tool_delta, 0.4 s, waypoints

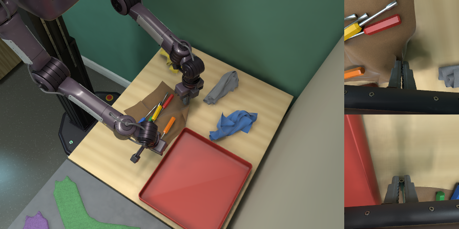R -46 1129 466, 9 99 13, -87 2 49, 9. L 83 1101 673, -6 99 -9, 82 10 56, 2. Base. Camera 1957, 2 88 48, 100 -2 0

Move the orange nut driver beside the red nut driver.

R500500500500500500491 L486517519498501497498 B500500500
